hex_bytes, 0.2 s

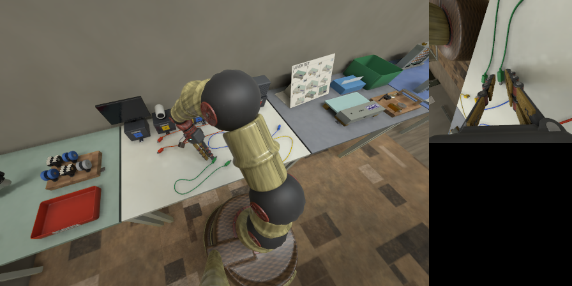R -27 694 366, 47 83 -30, -70 56 45, 26. Base. Camera 744, 0 84 54, 100 0 0

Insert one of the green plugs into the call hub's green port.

80A809892800800800DB2800800800
